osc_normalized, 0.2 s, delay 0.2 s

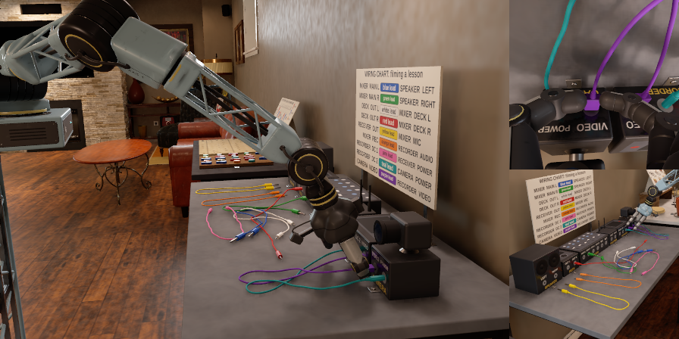R 779 -537 43, 45 0 -90, 18 98 9, 14, tips 0 -21 157, 30 126 155, 0 16 161, -30 126 155. Camera 284 -1398 469, 29 94 -20, 95 -30 -3

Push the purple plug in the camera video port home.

[-0.016, 0.006, -0.014, -0.021, 0.007, 0.042, 0.75, 0.000, -0.007, -0.001, 0.000, 0.000, 0.000, 0.000, 0.007, 0.001, 0.000, 0.000, 0.000]
